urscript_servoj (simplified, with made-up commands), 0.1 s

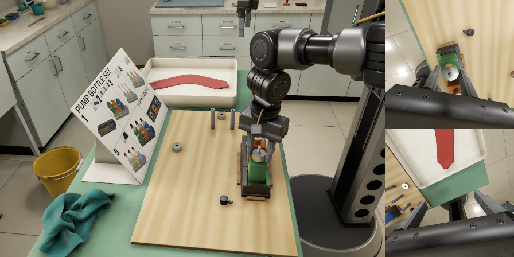R joints 138 26 -126 128 -55 27 -156, 420 -201 274, 0 0 -100, -31 -95 0, 110. L joints 113 58 -120 119 -75 5 24, 438 398 140, 0 0 -100, 83 -56 0, 42. Torso joints 744. Camera 577 1007 668, 4 -81 -59, -100 -3 -4
right: servoj([2.4053, 0.4518, -2.2038, 2.2258, -0.9597, 0.4626, -2.7166])
right: rq_move(0)
left: servoj([1.9684, 1.0128, -2.0921, 2.0707, -1.3113, 0.0944, 0.4241])
left: rq_move(157)
set_torso([0.744])

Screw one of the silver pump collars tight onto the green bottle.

right: servoj([2.4046, 0.4522, -2.2042, 2.2262, -0.9595, 0.4615, -2.7167])
left: servoj([1.9644, 1.0100, -2.0856, 2.0683, -1.3163, 0.0972, 0.9901])
